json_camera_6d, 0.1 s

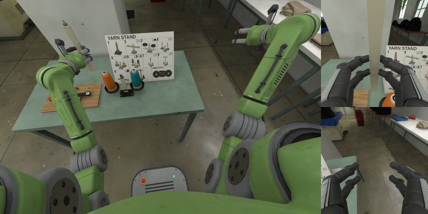R 393 -320 569, 8 -44 90, 100 7 -5, 71, tips 19 -43 146, 18 44 146, -18 44 147, -18 -44 147. L -380 -264 592, -12 -69 72, 99 -10 7, 16, tips 19 15 145, 18 -16 146, -18 -16 146, -18 16 145. Base. Camera 662, 0 -53 -85
{"right": {"position": [0.393, -0.320, 0.569], "rotation": [0.043, -0.896, -0.441, 0.996, 0.074, -0.053], "gripper": 0.071, "thumb": [0.019, -0.043, 0.146], "index": [0.018, 0.044, 0.146], "middle": [-0.018, 0.044, 0.147], "ring": [-0.018, -0.044, 0.147]}, "left": {"position": [-0.380, -0.264, 0.592], "rotation": [-0.027, -0.719, -0.695, 0.992, -0.102, 0.068], "gripper": 0.016, "thumb": [0.019, 0.015, 0.145], "index": [0.018, -0.016, 0.146], "middle": [-0.018, -0.016, 0.146], "ring": [-0.018, 0.016, 0.145]}, "base": [0.000, 0.000, 0.000]}

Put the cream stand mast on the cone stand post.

{"right": {"position": [0.393, -0.320, 0.569], "rotation": [0.042, -0.896, -0.441, 0.996, 0.073, -0.053], "gripper": 0.071, "thumb": [0.019, -0.043, 0.146], "index": [0.018, 0.044, 0.146], "middle": [-0.018, 0.044, 0.147], "ring": [-0.018, -0.044, 0.147]}, "left": {"position": [-0.321, -0.275, 0.571], "rotation": [-0.027, -0.718, -0.695, 0.993, -0.098, 0.064], "gripper": 0.001, "thumb": [0.019, -0.004, 0.135], "index": [0.018, 0.013, 0.130], "middle": [-0.018, 0.013, 0.130], "ring": [-0.018, -0.013, 0.130]}, "base": [0.000, 0.000, 0.000]}
